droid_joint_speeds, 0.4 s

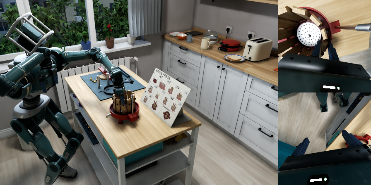R joints 127 48 -82 131 -47 99 -92, 248 -151 360, -1 0 -100, -1 100 0, 110. L joints 101 11 -112 58 -79 73 61, 616 87 166, 17 4 -98, 27 -96 1, 25. Torso joints 377. Base. Camera 1092 -1186 1000, -24 84 -49, 96 27 -1

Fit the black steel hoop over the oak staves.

[0.00, 0.00, 0.00, 0.00, 0.00, 0.00, 0.00, 0.00, 0.19, 0.03, -0.02, 0.02, 0.15, 0.11, -0.06, 0.77, 0.000, 0.000, 0.000, 0.000]
